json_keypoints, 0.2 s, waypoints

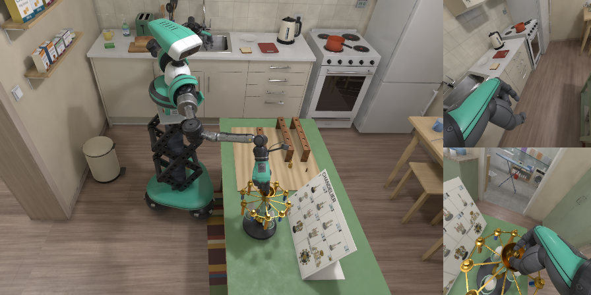R 250 -852 283, 20 -14 -97, -46 -89 3, 7, tips 16 32 124, 16 61 126, 7 46 63, -10 43 56, -22 42 51. L 327 404 380, 13 -23 -97, -87 -50 0, 16, tips 15 -25 124, 15 -69 126, 6 -43 74, -10 -40 66, -22 -39 59. Base. Camera -218 -1558 1278, 24 69 -68, 95 -29 4
{"right": {"points": [226.2, -835.0, 399.7, 256.4, -839.9, 282.9, 244.2, -863.7, 283.8], "thumb": [15.6, 31.6, 124.2], "index": [15.8, 61.2, 125.8], "middle": [6.7, 45.5, 62.7], "ring": [-9.8, 42.8, 56.1], "little": [-22.0, 41.7, 50.9]}, "left": {"points": [311.4, 431.4, 495.7, 311.5, 395.4, 379.8, 342.6, 413.3, 379.9], "thumb": [15.5, -25.1, 124.2], "index": [15.4, -69.0, 125.7], "middle": [5.8, -43.1, 74.4], "ring": [-10.0, -40.1, 66.1], "little": [-21.6, -39.4, 59.3]}, "base": [0.0, 0.0, 0.000]}

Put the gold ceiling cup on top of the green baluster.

{"right": {"points": [226.2, -834.9, 400.2, 254.9, -842.7, 283.5, 245.8, -860.5, 284.2], "thumb": [16.6, 40.6, 121.7], "index": [16.8, 51.7, 122.8], "middle": [6.7, 45.5, 62.6], "ring": [-9.9, 42.6, 56.0], "little": [-21.6, 41.7, 50.8]}, "left": {"points": [311.4, 431.6, 495.6, 311.4, 395.5, 379.7, 342.7, 413.6, 379.8], "thumb": [15.2, -24.5, 124.2], "index": [14.7, -68.9, 125.2], "middle": [5.7, -43.2, 74.6], "ring": [-10.1, -40.0, 66.1], "little": [-21.5, -39.5, 59.4]}}
